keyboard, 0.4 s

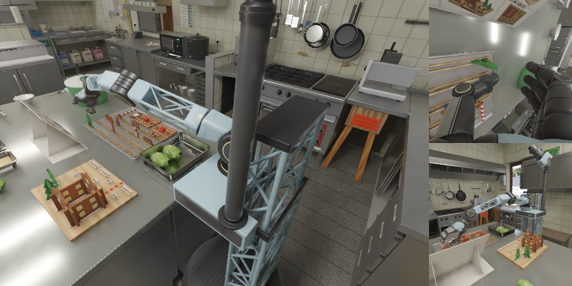R -806 632 1279, -53 73 42, -58 -68 45, 52, tips 0 -15 176, 30 60 178, 0 60 178, -30 60 178. Base. Camera 794, 2 57 82, 100 -3 0

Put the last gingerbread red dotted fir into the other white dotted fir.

> a1 f27 x1
